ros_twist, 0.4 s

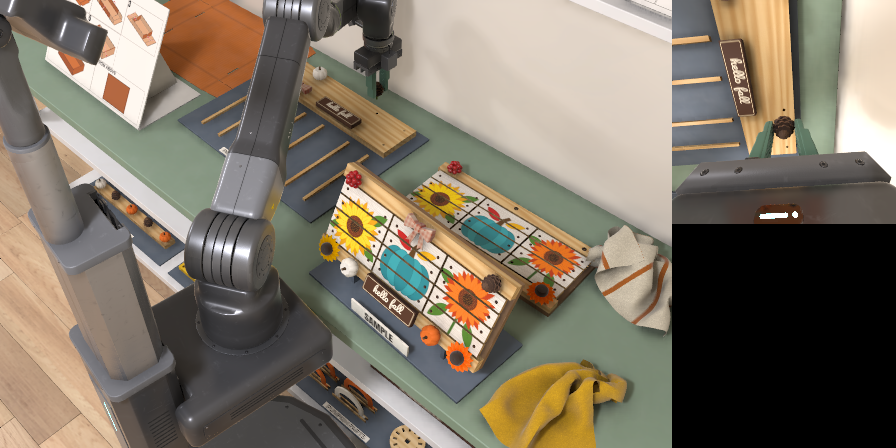R 666 354 98, 0 -1 -100, 99 11 0, 29. Base. Camera -300 -776 1229, 40 55 -73, 79 -61 -2

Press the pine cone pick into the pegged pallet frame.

twist: {linear: {x: 0.004, y: -0.021, z: 0.019}, angular: {x: 0.00, y: 0.00, z: 0.00}}
gripper: {position: 0.020}
cmd_vel: {linear: {x: 0.000, y: 0.000}, angular: {z: 0.000}}
